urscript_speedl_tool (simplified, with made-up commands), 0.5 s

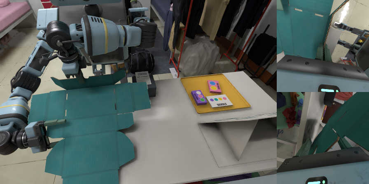R -311 513 277, 96 8 25, -6 -85 52, 80. L -256 394 458, -1 99 13, -14 -13 98, 3. Base. Camera 586, -2 72 69, 100 3 0

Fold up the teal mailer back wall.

right: speedl(in_tool([-0.003, 0.001, -0.001, 0.00, 0.09, 0.02]), a=5)
right: rq_move(254)
left: speedl(in_tool([-0.001, -0.004, 0.022, 0.00, 0.00, 0.01]), a=5)
left: rq_move(255)
set_base([0.000, 0.000, 0.000])
